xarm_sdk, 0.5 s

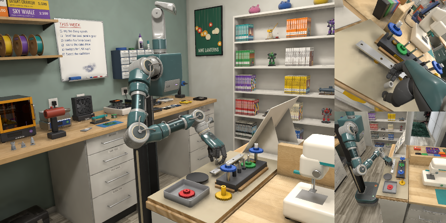R 395 -46 37, -1 0 -100, 100 -9 -1, 33, tips 15 23 124, 23 71 125, 6 71 125, -10 40 66, -21 39 60. Base. Camera 990 -1192 550, -59 78 -20, 80 60 -5
arm.set_servo_cartesian([395.3, -45.7, 37.1, -179.4, 0.2, 84.8])
arm.set_gripper_position(291)
arm.move_thumb(15.2, 22.8, 124.3)
arm.move_index(23.5, 70.5, 124.9)
arm.move_middle(6.0, 70.7, 124.9)
arm.move_ring(-9.9, 40.0, 66.3)
arm.move_little(-20.9, 39.3, 59.5)
base.move(0.0, 0.0, 0.0)

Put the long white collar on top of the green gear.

arm.set_servo_cartesian([394.9, -45.4, 36.0, -179.4, 0.1, 84.9])
arm.set_gripper_position(66)
arm.move_thumb(15.3, 36.7, 124.4)
arm.move_index(23.5, 57.7, 125.0)
arm.move_middle(6.0, 57.2, 125.0)
arm.move_ring(-9.9, 40.0, 65.8)
arm.move_little(-21.4, 39.3, 59.6)
base.move(0.0, 0.1, 0.0)
